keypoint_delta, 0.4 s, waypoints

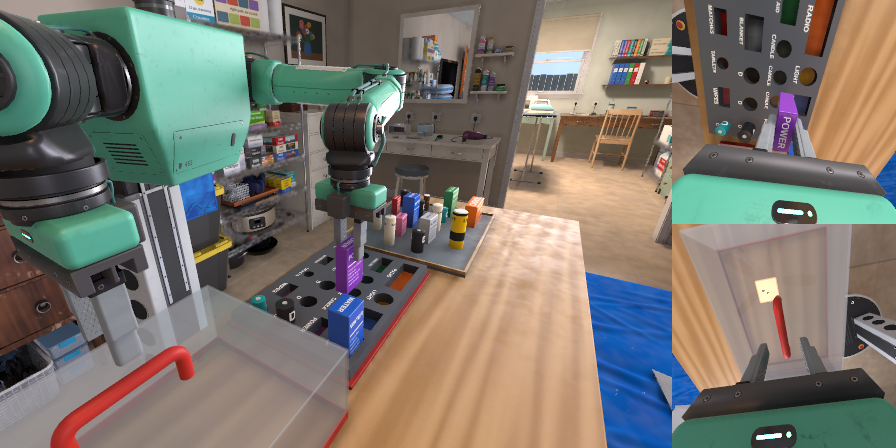R -203 199 225, 0 100 0, -85 0 53, 46. L 22 265 506, 0 100 1, 84 0 -55, 24. Camera 608, 0 39 92, 100 1 0

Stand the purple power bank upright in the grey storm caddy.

R500500500 L446534446496499502504500496
